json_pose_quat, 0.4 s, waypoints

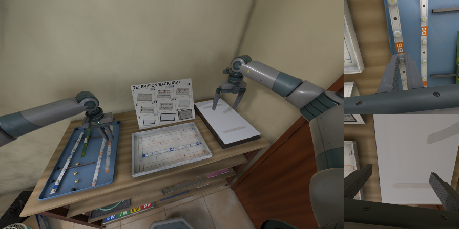R 660 -414 174, 0 0 -100, 0 -100 0, 128. L 591 289 73, 1 0 -100, -17 99 0, 16. Base. Camera 139 -12 610, 75 -10 -66, -14 -99 0
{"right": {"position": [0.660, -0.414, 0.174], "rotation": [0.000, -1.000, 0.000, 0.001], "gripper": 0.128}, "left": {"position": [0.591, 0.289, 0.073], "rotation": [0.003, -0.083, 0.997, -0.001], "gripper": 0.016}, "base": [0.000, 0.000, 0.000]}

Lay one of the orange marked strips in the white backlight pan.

{"right": {"rotation": [0.001, -1.000, 0.000, 0.001]}, "left": {"position": [0.583, 0.189, 0.078], "rotation": [-0.001, -0.316, 0.949, -0.003], "gripper": 0.009}}
